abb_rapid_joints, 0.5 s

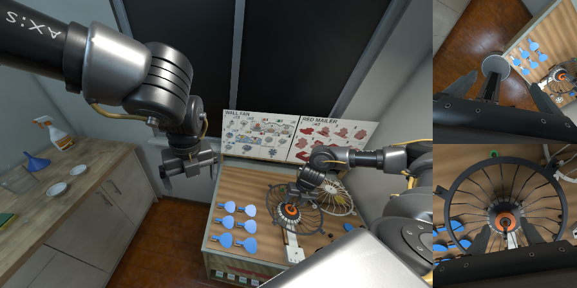R joints 73 80 -103 114 -63 -15 152, 328 -510 987, 0 0 -100, -52 -85 0, 62. L joints 139 -10 -113 106 -44 38 -148, 382 -61 1302, 0 0 -100, 0 -100 0, 110. Torso joints 930. Base. Head -22 39. Camera 130 -32 1637, 72 -29 -63, -37 -93 0
T_ROB_R: MoveAbsJ [72.8,80.5,-103.4,113.9,-62.6,-14.5,151.7], vmax, fine, tool0;
T_ROB_R: g_MoveTo 61.9;
T_ROB_L: MoveAbsJ [139.3,-9.8,-113.2,106.5,-43.8,37.6,-148.0], vmax, fine, tool0;
T_ROB_L: g_MoveTo 110.0;
Set_torso [929.9];
Set_base [0.0,0.0,0.0];
Set_head [-21.8,39.0];

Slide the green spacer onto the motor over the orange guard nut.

T_ROB_R: MoveAbsJ [76.1,72.0,-99.1,86.2,-67.3,-2.8,136.0], vmax, fine, tool0;
T_ROB_L: MoveAbsJ [139.3,-9.7,-113.1,106.7,-43.8,37.5,-147.9], vmax, fine, tool0;
